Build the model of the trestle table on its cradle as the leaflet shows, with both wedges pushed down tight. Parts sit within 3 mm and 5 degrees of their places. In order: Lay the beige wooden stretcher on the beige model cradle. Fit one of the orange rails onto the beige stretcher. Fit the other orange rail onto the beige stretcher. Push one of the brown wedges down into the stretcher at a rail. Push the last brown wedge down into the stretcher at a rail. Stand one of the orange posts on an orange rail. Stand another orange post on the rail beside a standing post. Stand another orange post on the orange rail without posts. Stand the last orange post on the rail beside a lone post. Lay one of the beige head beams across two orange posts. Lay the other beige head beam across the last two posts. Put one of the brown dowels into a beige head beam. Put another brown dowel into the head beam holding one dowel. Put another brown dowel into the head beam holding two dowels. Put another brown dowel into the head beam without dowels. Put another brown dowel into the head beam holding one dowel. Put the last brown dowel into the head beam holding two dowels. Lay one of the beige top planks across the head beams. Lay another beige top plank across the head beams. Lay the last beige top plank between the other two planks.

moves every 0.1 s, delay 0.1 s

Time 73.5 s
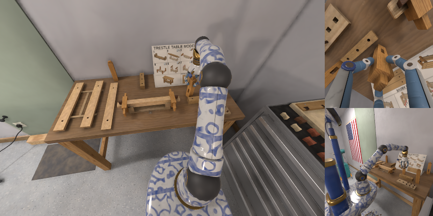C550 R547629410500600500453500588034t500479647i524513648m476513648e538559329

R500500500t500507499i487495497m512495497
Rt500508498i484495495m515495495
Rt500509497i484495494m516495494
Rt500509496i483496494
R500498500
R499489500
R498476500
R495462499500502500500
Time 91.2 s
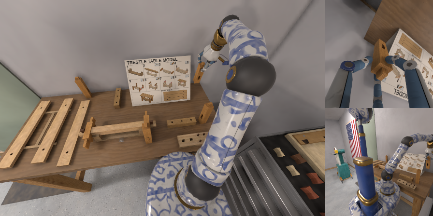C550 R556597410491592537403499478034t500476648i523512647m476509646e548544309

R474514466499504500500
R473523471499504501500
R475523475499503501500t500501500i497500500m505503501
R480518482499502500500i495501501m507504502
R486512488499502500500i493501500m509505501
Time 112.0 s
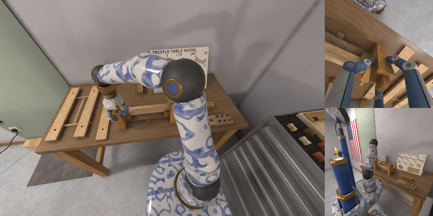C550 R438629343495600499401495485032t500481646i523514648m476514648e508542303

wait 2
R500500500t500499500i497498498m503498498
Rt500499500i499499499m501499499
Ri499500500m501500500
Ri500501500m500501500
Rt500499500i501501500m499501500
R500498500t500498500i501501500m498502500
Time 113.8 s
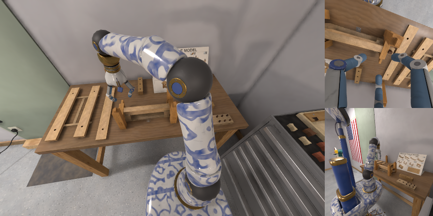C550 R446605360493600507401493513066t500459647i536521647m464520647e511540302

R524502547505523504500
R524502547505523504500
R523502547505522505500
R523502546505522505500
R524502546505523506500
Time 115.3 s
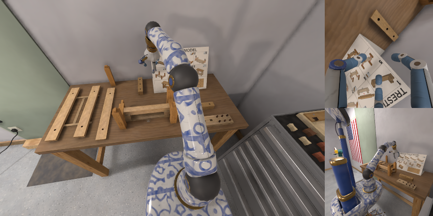C550 R478608427488593535470463588066t500459647i536521647m464520647e514561329

hold
B500501500
B501505500
B504514500
B506523500
R497501500500500500500 B508532500
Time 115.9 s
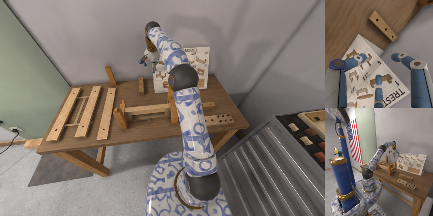C550 R478608427488593535470463588066t500459647i536521647m464520647e513561329

B511541499
B513548499
B514553500
B516557500
B517560499
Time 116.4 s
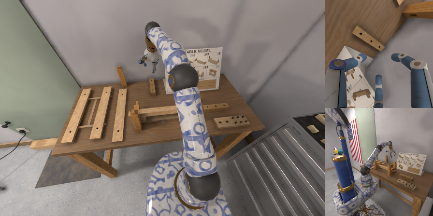C550 R478608427488593535470463588066t500459647i536521647m464520647e513560329

B516560499
B516560500
B515558500
B514553500
B513547500
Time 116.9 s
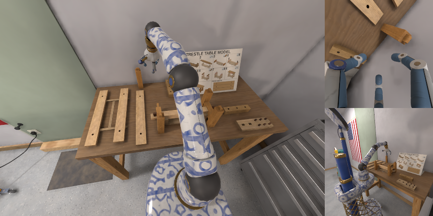C550 R478608427488593535470463588066t500459647i536521647m464520647e514560329

B511541499
B509533499
B507524500
B504514500
hold
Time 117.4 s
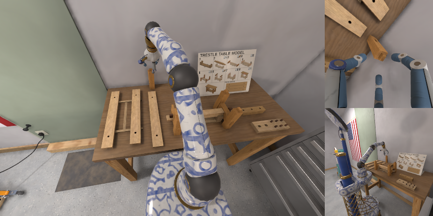C550 R478608427488593535470463588066t500459647i536521647m464520647e514560329

hold
hold
R500500500
hold
hold
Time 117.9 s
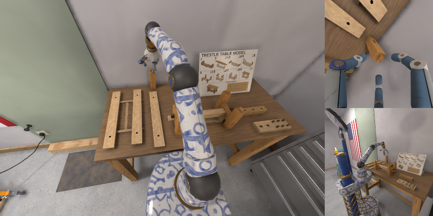C550 R478608427488593535470463588066t500459647i536521647m464520647e514560329

hold
R501509505
R502520509
R500528510499500500500
R498531508
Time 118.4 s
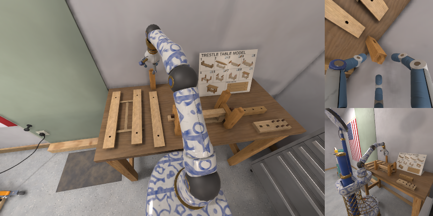C550 R478612429488593535470463588066t500459647i536521647m464520647e514562331

R498528506
R499521504
R499510502
R500504501
hold
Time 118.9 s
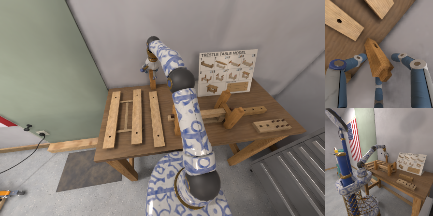C550 R477625432488593535470463588066t500459647i536521647m464520647e513567334

hold
Rt500510500i491494500m510495500
Rt500513501i492495501m509495501
Rt500513501i491495501m509495501
Rt500512500i491495500m509495500
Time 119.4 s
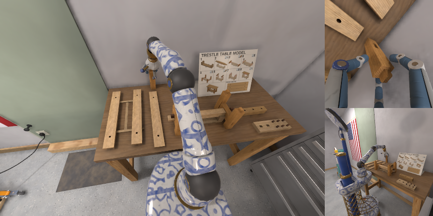C550 R478625432488593535470463588051t500467647i530517647m470517647e513567334

Rt500508499i492495499m508496499
Ri493496499m506497499
Rt500505499i490495498m509495498
Rt500507498i487494497m512494497
Rt500509496i486494495m513493496
R500500500t500510495i485494494m515493494
Rt500511495i484494494
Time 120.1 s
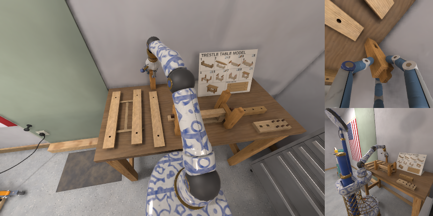C550 R477625432488593535470463588034t500478647i524513648m476512648e513567334

Rt500510495m516494494
R500497500
R500487500
R501477497500498500500
R509473488499490499500
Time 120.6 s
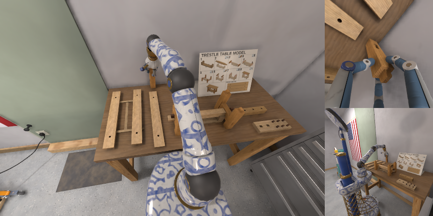C550 R477622432488593535470463588032t500481645i523513648m477513648e513567334

R518473477497482498500
R523478470496477498500
R523484469496475498500
R524488468496474498500
R524491468497474499500
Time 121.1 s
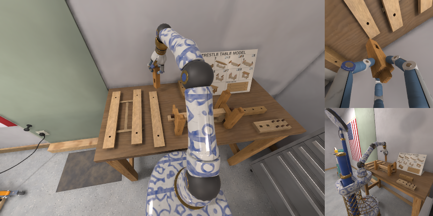C550 R487610418480595524438469572032t500481645i523513648m477513648e523556326

R524495467497474500500
R524499468498474500500
R523503469498474501500
R523507469498475502500
R521510472499477502500
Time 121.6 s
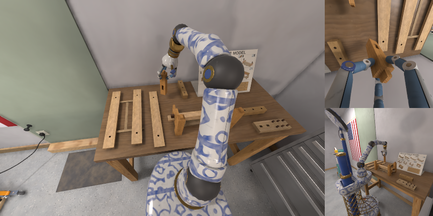C550 R500610400471595510411470535032t500481645i523513648m477513648e536546316

R519512474500479502500
R518513476500481503500
R518513477500482503500
R517513477500482503500
R515513478500483503500
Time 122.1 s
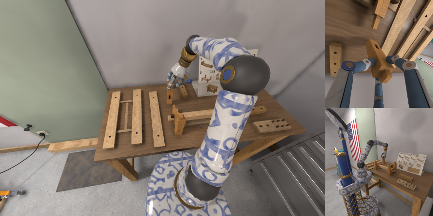C550 R510616386465594499406465499032t500481645i523513648m477513648e544543308

R510514484500489502500
R505514490500496501500
hold
R501501499
R500500500
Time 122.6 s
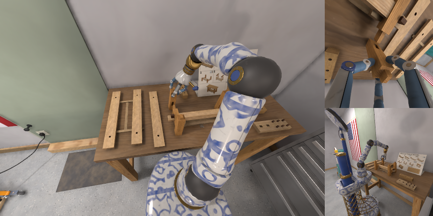C550 R514623380462593495409462486032t500481645i523513648m477513648e547542306

hold
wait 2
R500500499
R500502498500500498500
R501504497501500497500
R501504497501499498500
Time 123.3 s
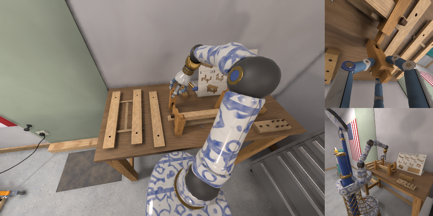C550 R514624379464593495408464486032t500481645i523513648m477513648e547542305

R501502496
R501502496500500499500
R501501496
R501500495
R501500494
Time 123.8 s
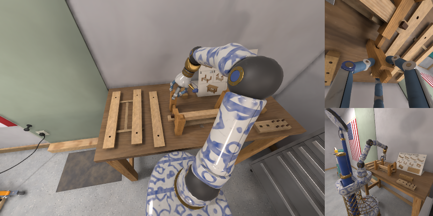C550 R515625377466594495407466485032t500481645i523513648m477513648e546541304

R500499494
R500499494
R501499494
R501499495
R501499495
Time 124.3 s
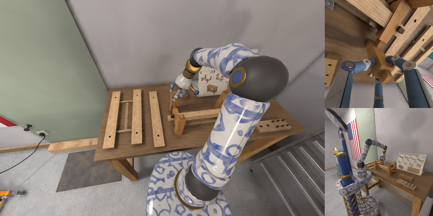C550 R515625374466594495407466485032t500481645i523513648m477513648e545539301

R501499494
R501499494
R501499495
R501500495
R501500494
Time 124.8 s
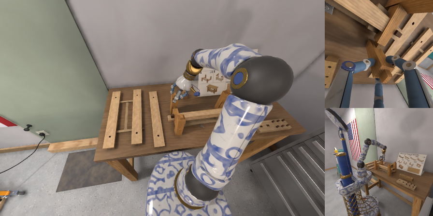C550 R516625371466594495407466485032t500481645i523513648m477513648e545538298

R501499494
R501499494
R501499494
R501499495
R500500496
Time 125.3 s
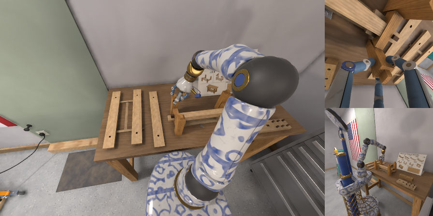C550 R516625368466594495407466485032t500481645i523513648m477513648e544537295

hold
R500499499
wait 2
Rt500498501i497498499m503499499
R500500500t500500501i499500500m501500500
Rt500500499i500501500m500501500
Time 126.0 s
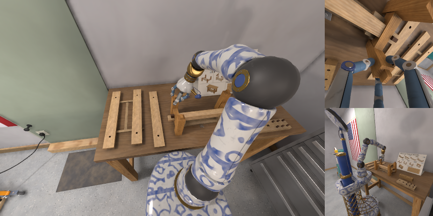C550 R516625367466594495407466485034t500480646i524513648m476513648e543536294

Rt500500499i500501500m500501500
Rt500499499i501501499m499501499
Rt500498500i502501499m498501499
Rt500493500i505503499m496503499
Rt500487501i507505499m493505499
Rt500483501i510506499m490507499
Rt500486501i508505499m491506499
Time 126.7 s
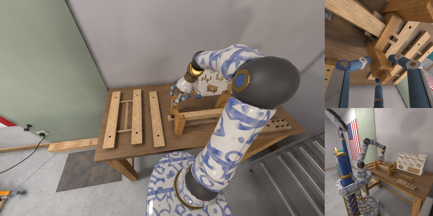C550 R516625367466594495407466485051t500469646i531518647m470517647e543536295

Rt500491501
Rm498501500
hold
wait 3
R500497500
R500485500
